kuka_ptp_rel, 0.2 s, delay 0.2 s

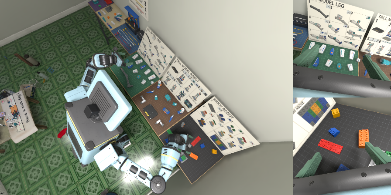R joints 131 71 -108 105 -139 80 95, 575 -534 73, 46 -58 -67, -78 -62 0, 110. L joints 108 52 -33 122 -124 102 46, 555 301 322, 82 -1 -58, -1 -100 0, 110. Torso joints 328. Base. Camera 313 -361 1223, 18 30 -94, 81 -58 -4

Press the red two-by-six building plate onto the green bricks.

R: PTP_REL {A1 -1.66, A2 -5.96, A3 1.19, A4 -8.78, A5 2.73, A6 3.56, A7 3.76}
